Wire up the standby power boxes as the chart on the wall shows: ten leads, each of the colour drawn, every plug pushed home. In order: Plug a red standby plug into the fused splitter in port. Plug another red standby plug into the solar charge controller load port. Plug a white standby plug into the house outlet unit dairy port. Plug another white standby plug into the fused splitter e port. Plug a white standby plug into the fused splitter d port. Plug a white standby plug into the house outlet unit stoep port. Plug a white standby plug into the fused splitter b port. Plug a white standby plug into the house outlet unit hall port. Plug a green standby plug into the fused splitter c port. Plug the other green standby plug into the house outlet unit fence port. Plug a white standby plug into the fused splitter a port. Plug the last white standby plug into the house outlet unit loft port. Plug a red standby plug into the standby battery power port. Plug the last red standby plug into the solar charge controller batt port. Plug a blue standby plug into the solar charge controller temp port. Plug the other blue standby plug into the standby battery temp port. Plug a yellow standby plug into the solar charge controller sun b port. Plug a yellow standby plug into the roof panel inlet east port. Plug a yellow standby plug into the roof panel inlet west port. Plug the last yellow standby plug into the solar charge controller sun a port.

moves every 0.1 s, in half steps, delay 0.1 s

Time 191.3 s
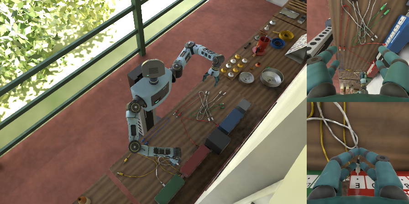C558 R521930381496600504568500573000t518496632i519507632m481511630r481490630e449861389 L600860526485596478582500443088t519552631i519448631m481448631r481552631e563830595

hold
hold
hold
hold
R502498499501498502500
R506496498504500502500
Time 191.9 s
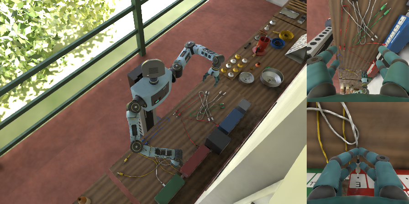C558 R523932379497600503567500574000t518496632i519507632m481511630r481490630e451861389 L600860526485596478582500443088t519552631i519448631m481448631r481552631e563830595

R507496496504500502500
R507498496
R504498495
R504498495e511492498
R506498494
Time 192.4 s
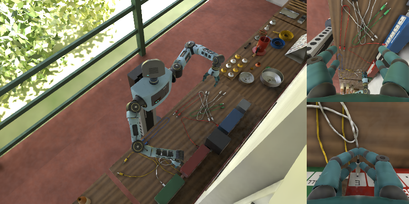C558 R524932378495600505567500574000t518496632i519507632m481511630r481490630e453861389 L600860526485596478582500443088t519552631i519448631m481448631r481552631e563830595

R506498494
hold
hold
hold
R502500496
R506500494
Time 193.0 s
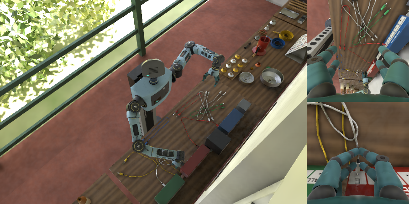C558 R525932377495600505567500574000t518496632i519507632m481511630r481490630e455860389 L600860526485596478582500443088t519552631i519448631m481448631r481552631e563830595

R507500493
R506498491
R506500494
hold
hold
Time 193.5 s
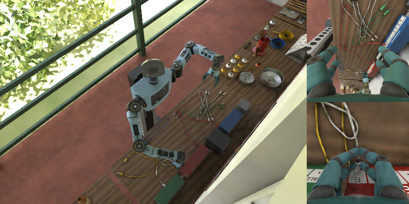C558 R526932376495600505567500574000t518496632i519507632m481511630r481490630e456860389 L600860526485596478582500443088t519552631i519448631m481448631r481552631e563830595

R502498496
hold
hold
R501498497t500518490i500473484m500477488r500523488
R499500498t500506495i500486492m500488494r500512494
Rt500493498i500503497m500500499r500499499
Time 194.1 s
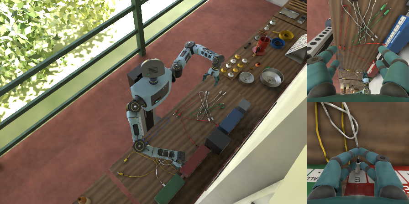C558 R526932376495600505567500574000t518496632i519507632m481511630r481490630e456860389 L600860526485596478582500443088t519552631i519448631m481448631r481552631e563830595

Rt500488500i500509499m500505501r500494501
R500504500494504494500t500488501i500510500m500505501
R500508500489508491500t500493501i500507501m500505501r500495501
R498506501489508491500t500498500m500502500r500498500
Rt500501500
